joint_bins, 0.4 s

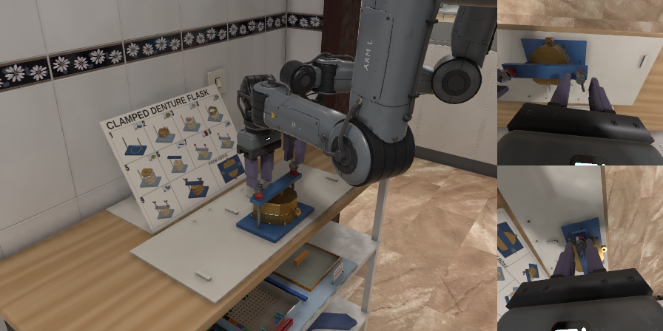R joints -1 -2 -16 93 -45 -93 -26, 376 -79 157, 0 0 -100, -100 4 0, 24. L joints -3 1 -24 95 -12 -93 28, 374 73 157, 0 0 -100, 14 99 0, 36. Torso joints 728. Base. Camera -168 791 633, 56 -70 -44, -78 -62 -1

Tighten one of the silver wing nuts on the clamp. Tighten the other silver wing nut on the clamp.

115 120 145 157 120 113 116 163 110 136 141 170 124 119 119 163 128 128 128 128
